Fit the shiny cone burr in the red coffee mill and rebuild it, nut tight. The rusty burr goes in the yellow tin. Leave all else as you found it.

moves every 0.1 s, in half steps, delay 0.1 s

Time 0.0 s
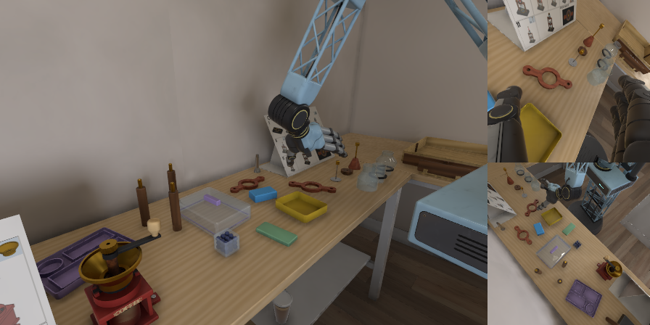C520 R561571467545562564589460477152t500408676i530590678m500590678r470590678e582426408

hold
R492494491504504505500t500503500i500497500m500497500r500497500
R478484479508512513500t500507500i500493500m500493500r500493500
R459468461513522522500t500510500i500490500m500490500r500490500
R442454444517532530500t500511500i500489500m500489500r500489500
R429442431521542538500t500509499i500490499m500490499r500490499
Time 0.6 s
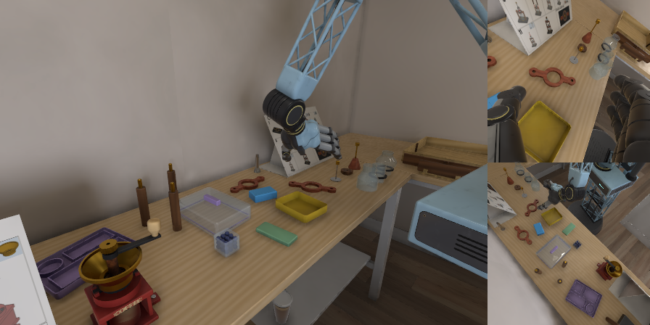C520 R555567462545563563589472465142t500416677i530581679m500581679r470581679e582424404

R423436426525546544500t500508499i500490499m500490499r500489499
R426440432528554549500t500506499i500489499m500489499r500489499
R434452438531562556500t500506500i500489500m500489500r500489500
R441464443533566560500t500507500i500489500m500489500r500489500
R444472445534568558500t500508500i500489501m500489501r500489501
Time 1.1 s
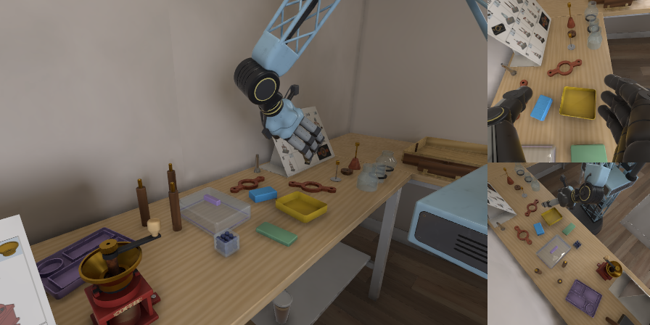C520 R537553444544568558565521427115t500426676i530565678m500565678r470565678e583420392

R444480445532568557500t500509500i500488500m500488500r500489500
R444488448531568556500t500509500i500488500m500488500r500488500
R446492449530568553500t500510500i500488500m500488500r500488500
R444496448529568552500t500510500i500489500m500489500r500488500
R444500448529568552500t500511500i500488500m500488500r500488500
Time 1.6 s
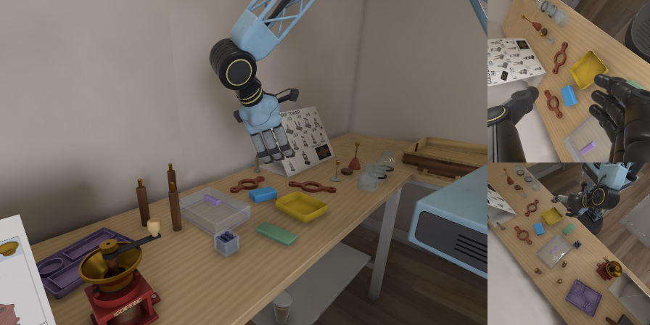C520 R523549430543574552494560420087t500438676i530548678m500548678r470548678e579419385

R444502448527568551500t500510500i500488500m500488500r500488500
R446504449527570551500t500510500i500489500m500489500r500490500
R444504448524570551500t500510500i500495500m500495500r500495500
R445506446523572550500t500511500i500496500m500496500r500496500
R445506446522574547500t500512500r500498500
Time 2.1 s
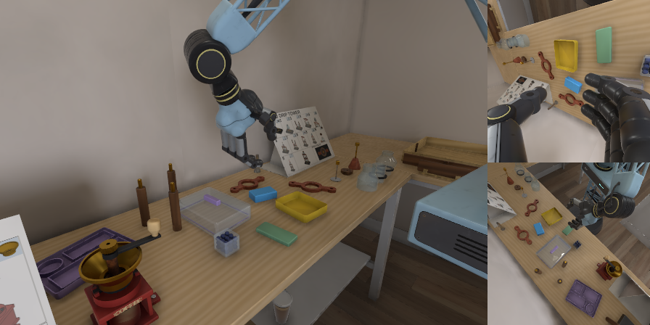C520 R509550417538580546427556461059t500452676i530534678m500534678r470534678e573421378

R445508446521574546500t500512500
R443508447521574546500t500505499i500497500m500497500r500497500
R445508446519576544500t500501500i500499500m500499500r500499500
R445512446517578543500t500502500i500501500m500501500r500501500
R443514447517580543500t500507498i500498499m500498499r500498499
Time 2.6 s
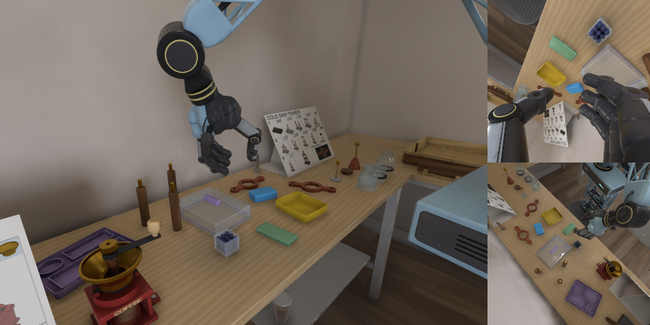C520 R496552404533586538406527521046t500462676i530531678m500531678r470531678e566424371

R444512445515580544500t500515496i500493498m500493498r500493498
R442512444513582542500t500502500i500501500m500501500r500501500
R442510444510584540500
R439510441509586537500
R439506441508588536500
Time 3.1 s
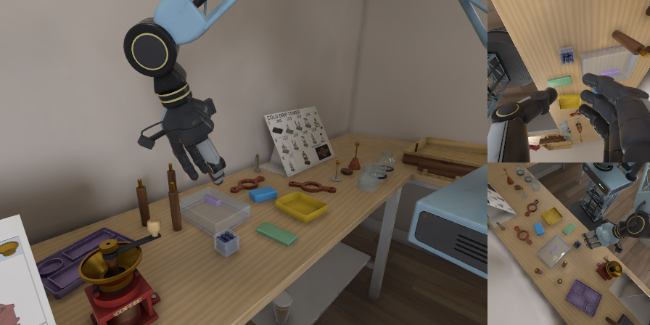C520 R479556388524593528449488585040t500468675i530531678m500531678r470531678e560428363

R439504441507592538500
R437500440503594535500
R439500439500594533500
R436502439498594529500
R436502439497594528500
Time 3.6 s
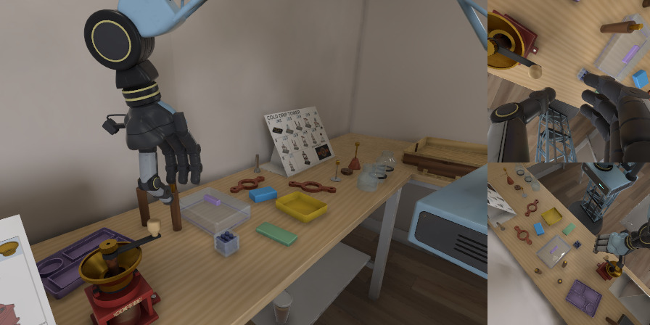C520 R463557372514598516533480592043t500466676i530532678m500533678r470533678e555432354

R436504439493594525500
R436508439490594523500
R432512434491582518500
R426516429492566514500
R432518434493546510500
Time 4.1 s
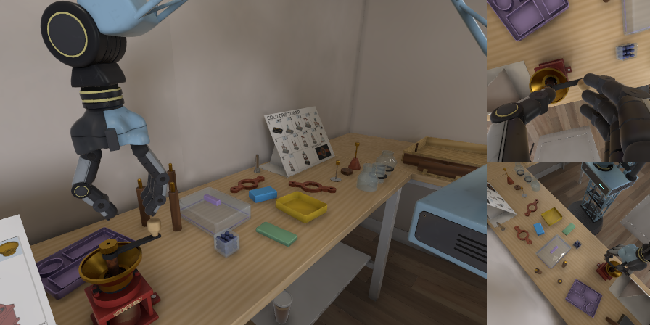C520 R447558358504600505588494546043t500466676i530533678m500533678r470533678e548439345

R451516453494532505500
R473510472495518504500
R490504490498508503500
hold
hold
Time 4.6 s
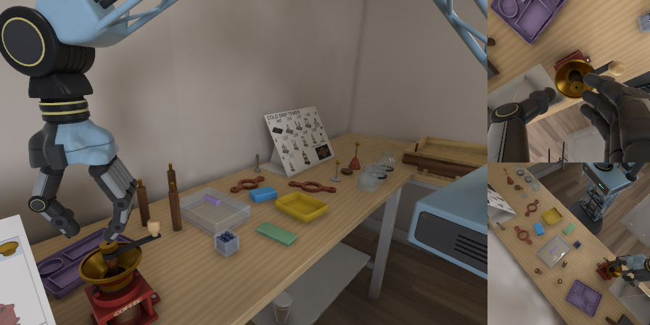C520 R436561347500600500598500521043t500466676i530533678m500533678r470533678e542447340

hold
hold
R509508502t500502500i500498500m500498500r500498500
R516520502i500499500m500499500r500499500
R520532503500498500500t500510498i500495499m500495499r500495499
R519536502t500502500i500498500m500498500r500498500
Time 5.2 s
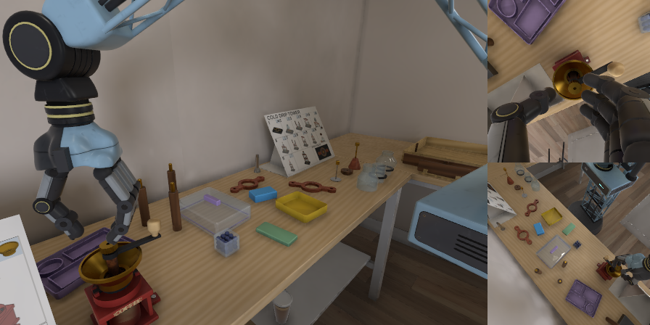C520 R438563347500600500598500521041t500467676i530532678m500532678r470532678e543446340

R512536501t500505499i500497500m500497500r500497500
R503532500t500497501i500500501m500500501r500500501e491510506
R500520500
hold
hold
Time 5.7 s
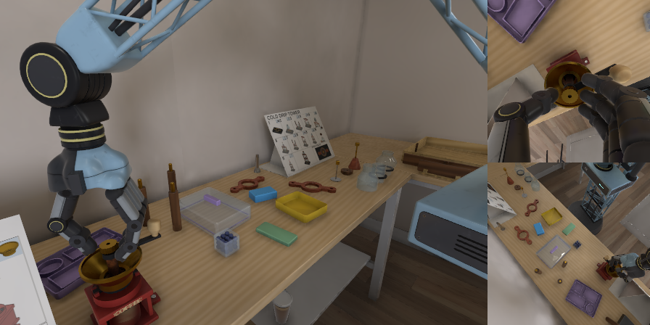C520 R440572347500600500598500522036t500470675i530529678m500529678r470529678e542447340

hold
R503502500t500502500i500498500m500498500r500498500
Rt500505500i500494500m500494500r500494500
hold
Rt500505500i500494500m500494500r500494500
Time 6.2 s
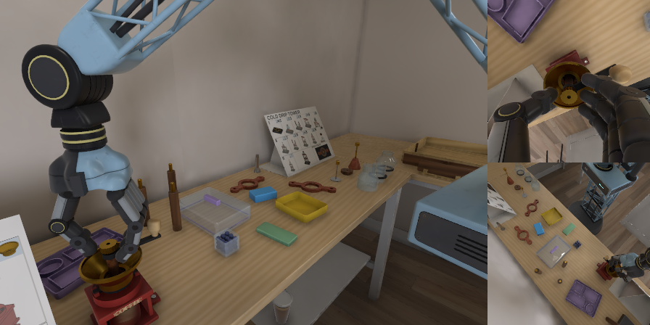C520 R440572347500600500598500522034t500470676i530528678m500528678r470528678e542447340

Rt500505500i500494500m500494500r500494500
Rt500505500i500494500m500498500r500494500
R501500498t500500501i500494500m500500499r500494500
Rt500499500i500494500m500500499r500494500
Ri500494500r500494500
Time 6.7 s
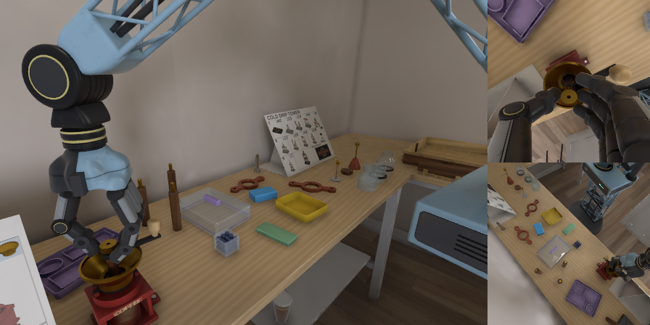C520 R440572347500600500598500522025t500475676i530519678m500524679r470519678e542447340

Ri500494500r500494500
Ri500494500r500494500
Ri500494500r500494500
Ri500494500r500494500
Rt500513496i500495497m500494498r500495497
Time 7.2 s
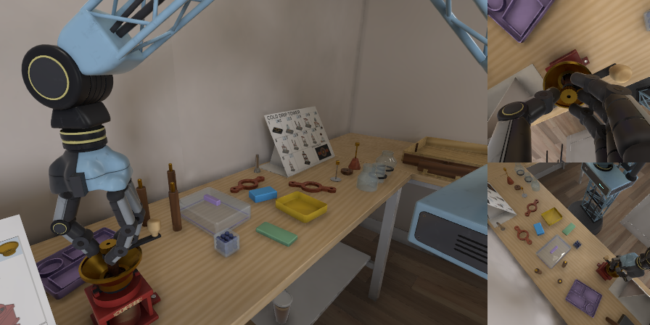C520 R440572347500600500598500522027t500474676i530511679m500524678r470512679e542447340

Rt500525490i500490494m500487496r500490494
Rt500533484i500486492m500482494r500486492
Ri500489494m500481493r500489494
Ri500492497m500478493r500492497
Rt500528486m500477492
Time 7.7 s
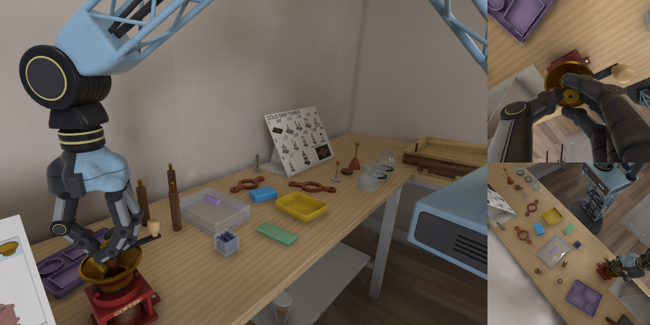C520 R440572346500600500598500522021t500480674i530496671m500525678r470496671e541447340

R508498503500498500500
R508498503500486500500
R506498505500468500500
R506498505500450500500
R506498505500436500500
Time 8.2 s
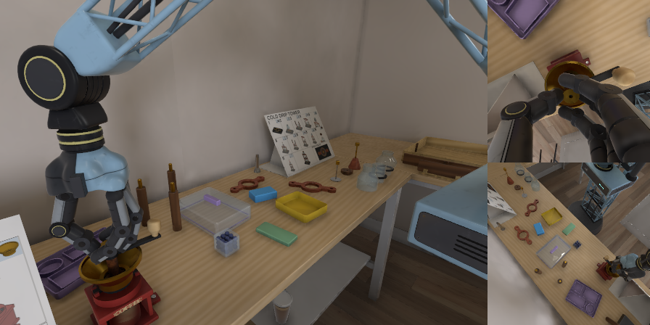C520 R440572346500600500595500532021t500481674i530493670m500525678r470493670e541448341

R506498505500420500500t500527487m500476492
R508498503500406500500
R508498503499400502500m500476491
R508498506499398502500t500526487m500475491
R507498508500398500500
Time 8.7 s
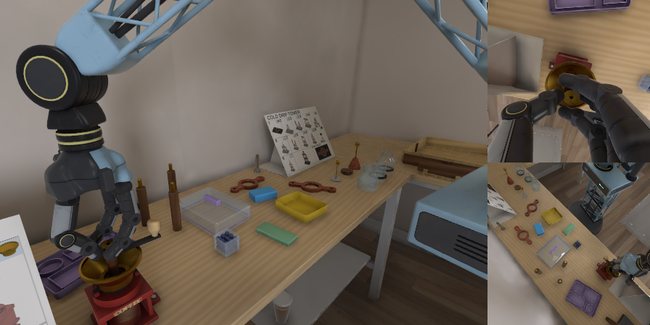C520 R440572346500600500551500586020t500482674i530493670m500525679r470493670e541447349

R504498508500398500500
R504498508500398500500
R503498510499398502500
R500498510500400500500i500499500m500473490r500499500
R500498510500400500500
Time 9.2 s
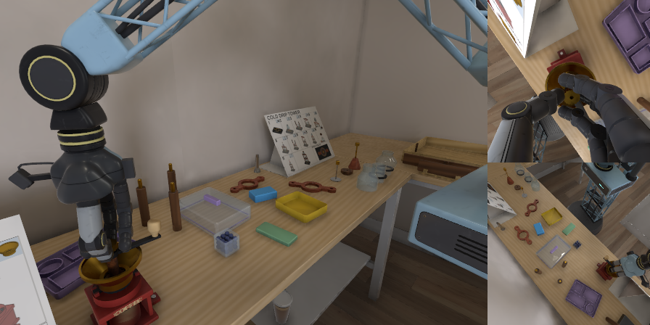C520 R441572346500600500465500594020t500482674i530493670m500526679r470493670e541446358

R498498509500400500500e496508552
R496498509498400499500
R496498509498400499500
R494498508500398500500
R494498505499398502500
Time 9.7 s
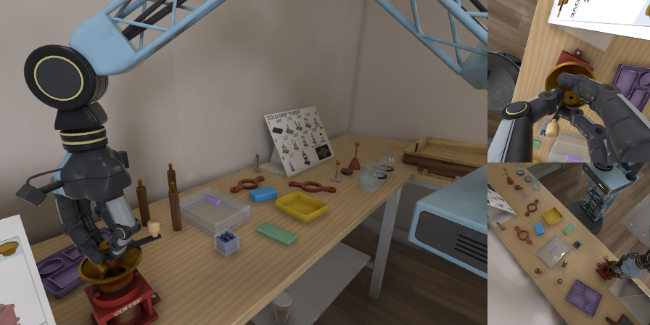C520 R441572346501600500406500533020t500482674i530492670m500525679r470492670e540448369

R494498505500400500500
R492498504500400500500
R493500502500398500500
R493500502498400499500
R493500500498402499500
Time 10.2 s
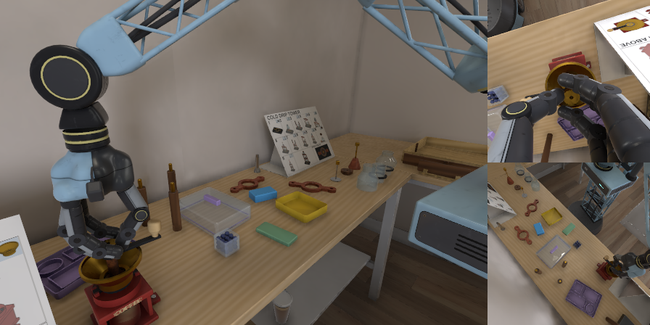C520 R441572347500600501410500456020t500482674i530492670m500525679r470492670e540451379

R494500498500402500500
R495500496500402500500
R496500495500404500500e494526538
R498500496500404500500
R499500494500402500500
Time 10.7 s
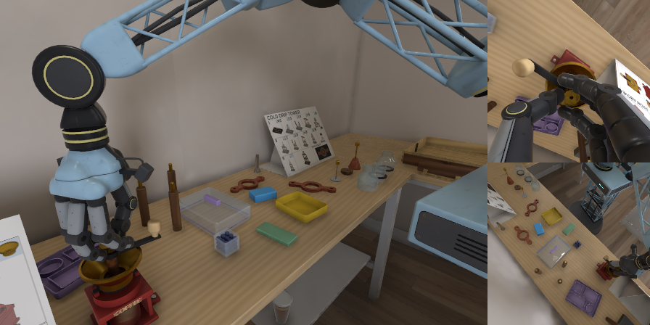C520 R441572348500600500475500403020t500482674i530492670m500526679r470492670e538456388

R500500493500402500500t500525488m500471489
R502500494500404500500
R505500494500404500500
R505500494500402500500
R506500495500402500500e493530532
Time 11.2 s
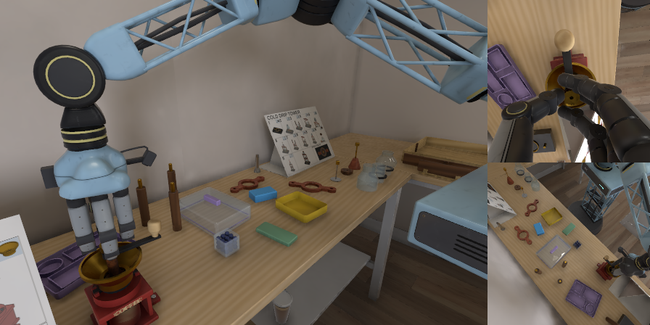C520 R440572348500600500556500417020t500482674i530492670m500526679r470492670e537462397

R508500496500404500500e494530531
R508502496500406500500e494528528
R510502497501406498500e495526524
R508502499501406498500e496528525
R510502500500406500500
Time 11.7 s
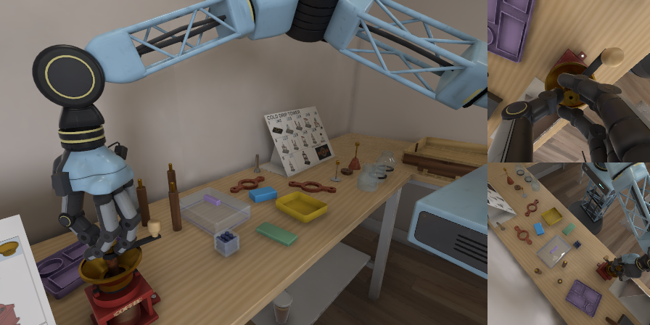C520 R439571347500600500600500494020t500481675i530492670m500525678r470492670e535469403

R512502501500428500500
R510502503500464500500
hold
hold
R502498501500500500500
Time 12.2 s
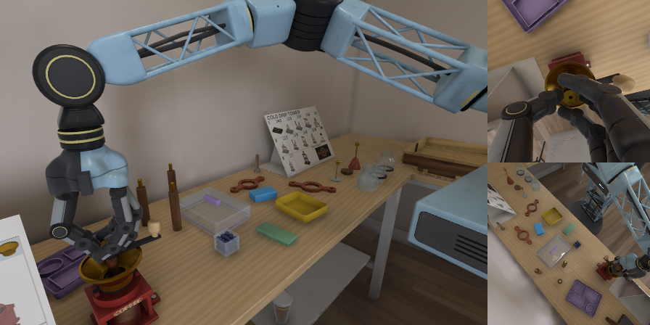C520 R439571346499600500591501542020t500481675i530492670m500524678r470492670e535473407

hold
hold
hold
R502498501
hold
hold
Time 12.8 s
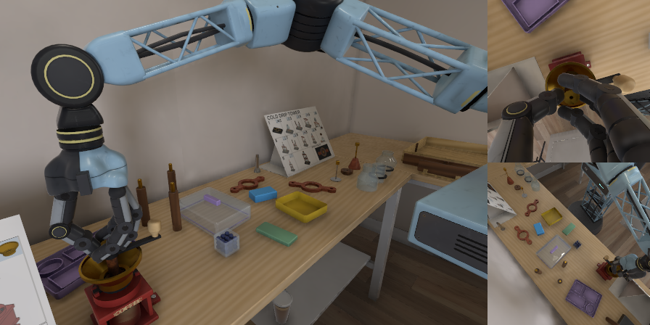C520 R439571346500600500591500542020t500482675i530492670m500525679r470492670e535474406

Rt500525488i500499500m500470488r500499500
Rt500523490m500476491
R506500502500502500500t500511496m500487496
R511502506500504500500t500499500i500501500m500499500r500501500
R511502506500504500500m500501500
R509502504500504500500i500502500r500502500
R505504504501506498500t500502499i500502500m500502500r500502500
R505502504501506498500t500502499i500503500m500503500r500503500
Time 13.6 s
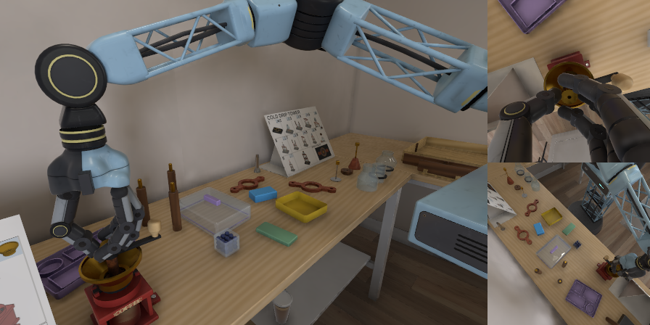C520 R440571346499600500592501539026t500477676i530492670m500526679r470492670e535473407

R505502504501506498500t500498499i500509502m500506500r500509502
R503502502500508500500t500492499i500521505m500508499r500521505
R503502502500534500500t500487499i500527506m500509499r500527506
R502502501500566500500t500487500i500527506m500506500r500527506
R500498500500588500500t500494501i500519503m500502500r500519503e506458462
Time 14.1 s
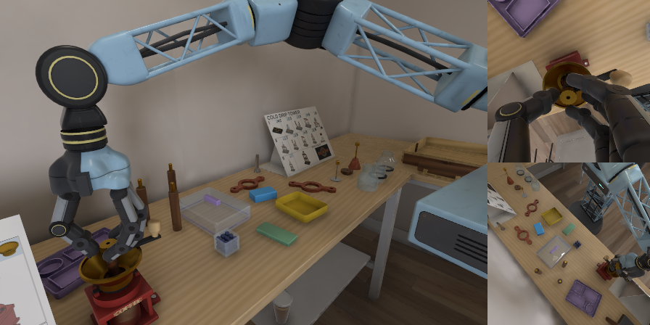C520 R440572347500600500596500528040t500470675i530510675m500534678r470510675e535472406

R500498500500594500500t500500501m500499500
R500496500500596500500t500503501m500497500
R502498501500596500500t500504500m500497500
R500498500500596500500t500504500m500497500
R501498498500594500500m500497500
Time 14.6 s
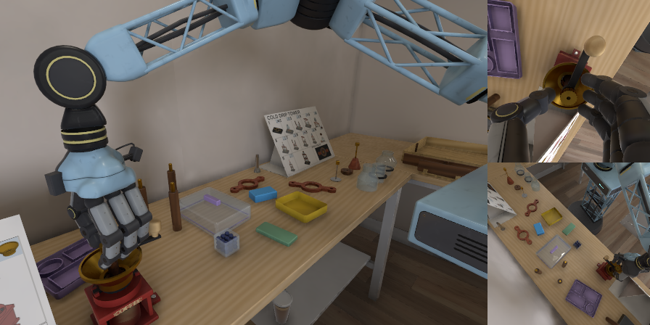C520 R440572347500600500586500449045t500466676i530528678m500534678r470528678e537463397

R500498500500596500500i500501501m500497500
R502498501500596500500m500497500
R500498500500596500500
R500500500500594500500
R500498500500594500500m500499500
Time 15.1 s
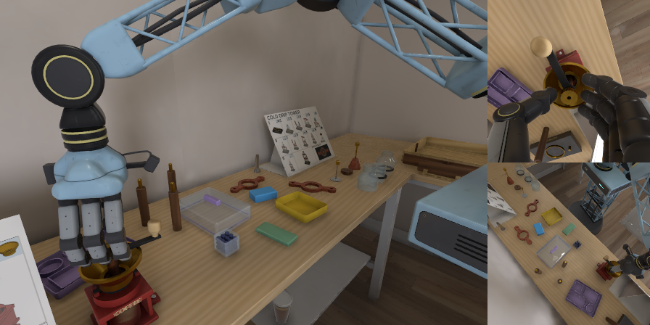C520 R441572347500600500518500402038t500469676i530530678m500530678r470529678e538456388

R501498498500596500500
R502498501500596500500
R500500500500596500500
R500500500500596500500
R500498500500598500500
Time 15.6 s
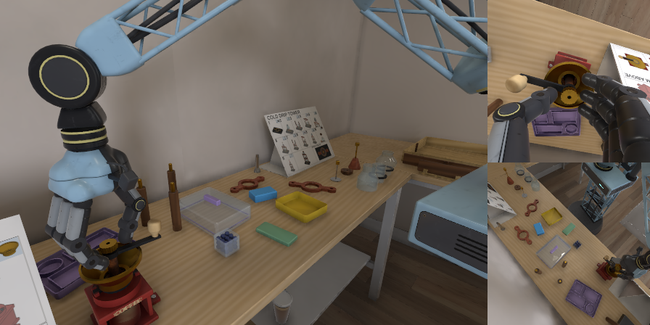C520 R440572347500600500445500417037t500469676i530529679m500529678r470529678e539451379

R500498500500598500500
R500500500500598500500
R501498498500600500500
R503498500500600500500
R502498501500600500500
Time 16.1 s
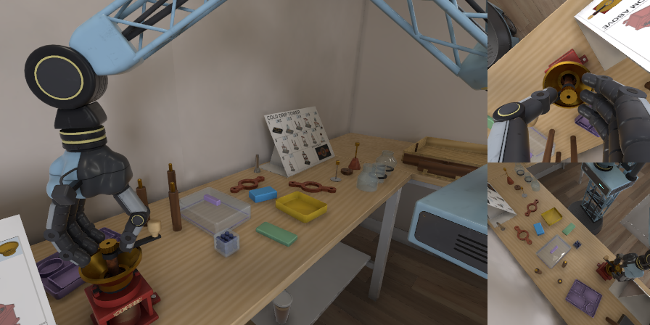C520 R440572347500600500400500498037t500469676i530529679m500529678r470529678e540448368

R500500500500600500500
R498500499500600500500
R500500500500598500500
R500498500500598500500
R500498500500600500500
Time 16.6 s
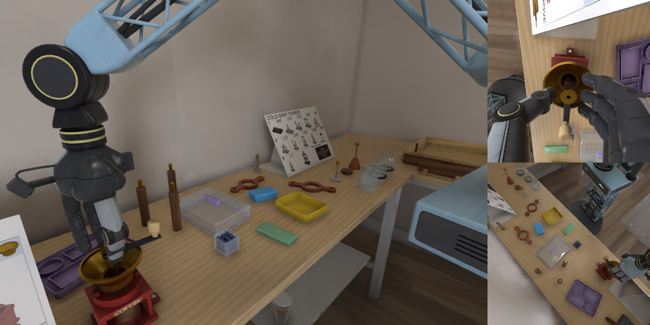C520 R440572347500600500436500577037t500469676i530529679m500529678r470529678e541447358

R501498498500600500500
R500500500500600500500
R500500500500600500500
R502500501502600501500e503500467
R503500500501598498500
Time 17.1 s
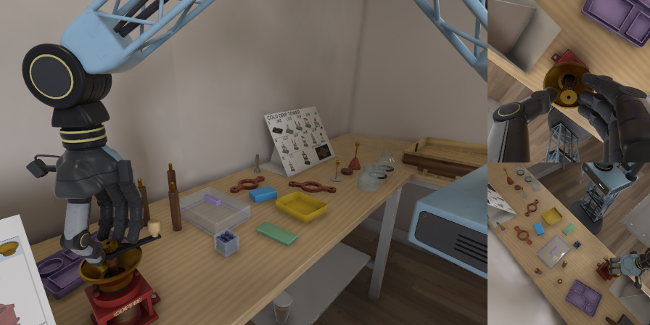C520 R440572347500600499519501598037t500469676i530529679m500529678r470529678e541446348

R503498500500598500500
R500498500500600500500
R500498500500600500500
R500500500500600500500
R500502500500574500500
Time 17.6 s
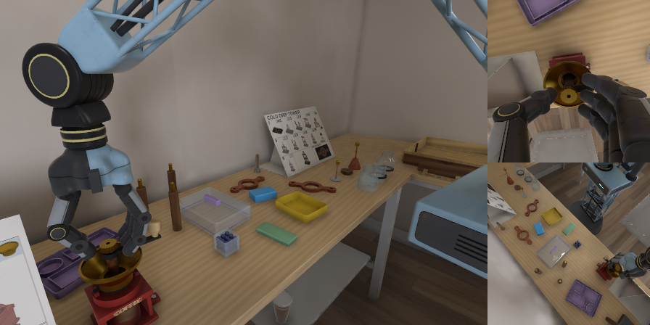C520 R440571347500600499588500547037t500469676i530529679m500529678r470529678e542447339

R501500498501536498500
hold
hold
Ri500499499r500501500
R500498503t500504500i500495499m500496500r500497500
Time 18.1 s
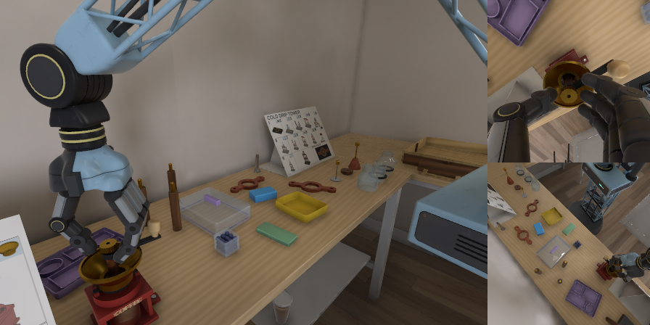C520 R440572347500600500599500515037t500469676i530529679m500529678r470529678e542448335

R500498503500500503500t500505500i500494500m500495500r500496501
R500498503m500495500
R500498500500500500500t500505500i500496500m500495500r500496500
Rt500502500i500499500m500499500r500499500
Rt500506498i500497499m500497499r500496499
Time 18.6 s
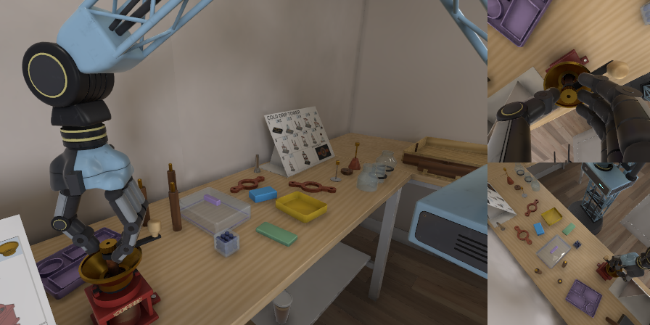C520 R440571347500600500599500515027t500474676i530523678m500524678r470525678e542448335

Rt500511496i500494498m500494498r500494498
Rt500514495i500492498m500491498r500492498
Ri500494498r500494498
Ri500496499m500490497r500496499
Rt500510497
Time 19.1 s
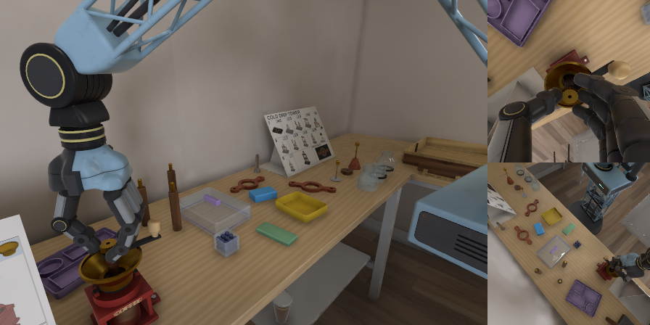C520 R440571347500600500599500515023t500478675i530516676m500524678r470517676e542448335

Rt500508498i500500501m500492498r500500501
R503498502500494500500t500506499i500502501m500493499r500502501
R503498502500460500500t500505499m500494499
R503500502500424500500t500503499i500503501m500495499r500503501
R502500501500404500500t500502499i500503501m500496499r500503501
R503500500500400500500t500501500i500503501m500497499r500503501
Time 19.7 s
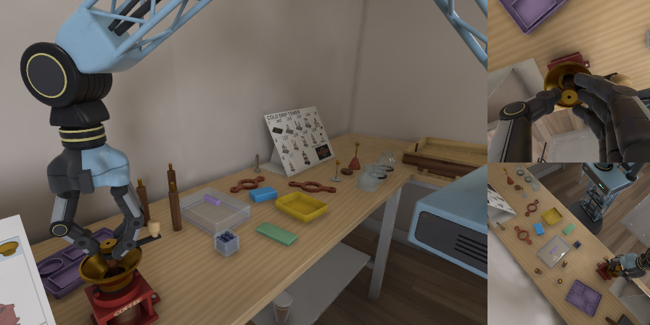C520 R440571347500600500592500540023t500477676i530517677m500524679r470518677e542447338

R503500500500398500500
R502500501499398502500i500502500m500498499r500502500
R500500503499400502500t500501499
R502498501500400500500
R502498501500400500500t500503499
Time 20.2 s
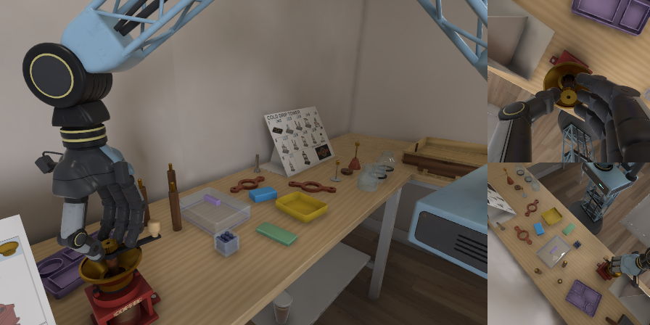C520 R440571347499600500518500598025t500475676i530520677m500523678r470521678e542446348

R502500501500400500500t500506499i500499500m500497500r500499500
R500500503500402500500t500509497i500497499m500495499r500497499
R500500503500402500500t500510497i500496499r500496499
R500500503500400500500t500508497r500497499
R502498504500400500500t500506498i500499500r500499500
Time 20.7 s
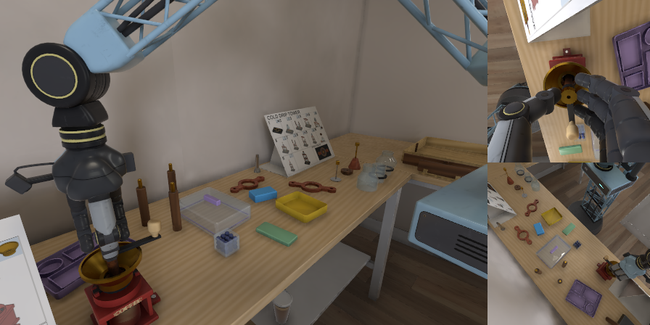C520 R440571347500600500435500576023t500476676i530518677m500523678r470519677e541446358

R500498503500400500500t500505499i500501501m500496499r500501501
R499500504500400500500t500504499m500497499
R499500504500400500500t500503499i500502500r500502500
R500500503500402500500t500503499i500502500
R499500504501402498500t500502499m500498499r500502500
